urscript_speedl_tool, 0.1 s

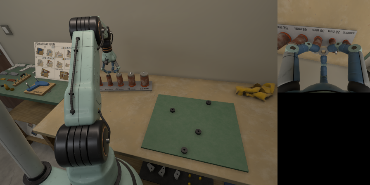R -222 522 899, 1 100 0, -85 1 52, 24, tips 0 -21 132, 18 9 132, -17 9 132. Base. Camera 664, -6 62 78, 100 9 0

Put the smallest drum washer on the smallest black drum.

speedl(in_tool([-0.026, 0.160, -0.012, -0.01, 0.00, -0.09]), a=5)
rq_move(238)
set_thumb([0.000, 0.000, 0.000])
set_index([0.000, 0.000, 0.000])
set_middle([0.000, 0.000, 0.000])
set_base([0.000, 0.000, 0.00])
